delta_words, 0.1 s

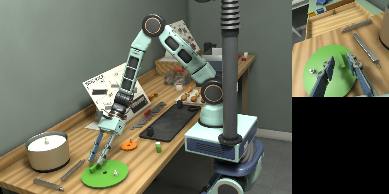R -265 655 1125, -43 65 -63, -82 1 57, 38. Base. Camera 714, -3 34 94, 100 9 0

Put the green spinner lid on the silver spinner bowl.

R left 5 down 17 near 7 tipaway 0 B500500500
